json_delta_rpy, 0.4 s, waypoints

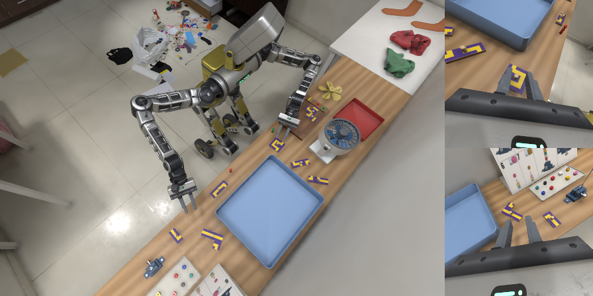R 378 -630 155, 75 -33 -57, -40 -91 0, 28. L 431 -41 62, 25 -77 -58, -95 -31 -1, 28. Base. Camera 567 -647 1090, -28 30 -91, 72 69 1

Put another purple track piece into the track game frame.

{"right": {"position": {"x": -4.2, "y": -113.6, "z": -92.7}, "rotation": {"roll": -0.6, "pitch": -0.7, "yaw": -11.4}}, "left": {"position": {"x": 1.7, "y": -4.7, "z": -8.0}}, "base": {"forward": -0.1, "left": 0.0, "turn_left": 0.0}}
